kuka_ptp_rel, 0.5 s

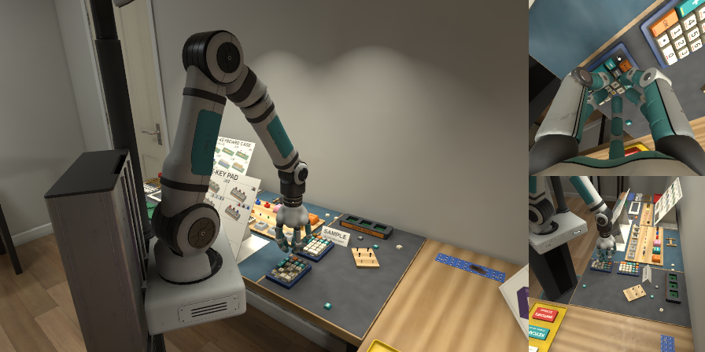R joints -29 11 135 1 34 85, 378 178 86, 0 0 -100, 56 -83 0, 27, tips 0 -22 147, 20 -7 147, 13 17 146, -12 18 147, -21 -6 147. Torso joints 667. Base. Camera 55 -645 644, 26 90 -34, 96 -28 -2

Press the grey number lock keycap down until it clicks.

GRIP(158.1)
SET_thumb({thumb_x 0.0, thumb_y -67.3, thumb_z -0.3})
SET_index({index_x 87.1, index_y -28.0, index_z -13.2})
SET_middle({middle_x 39.5, middle_y 54.3, middle_z -0.2})
SET_ring({ring_x -39.4, ring_y 54.9, ring_z 0.4})
SET_little({little_x -87.0, little_y -28.1, little_z -13.9})
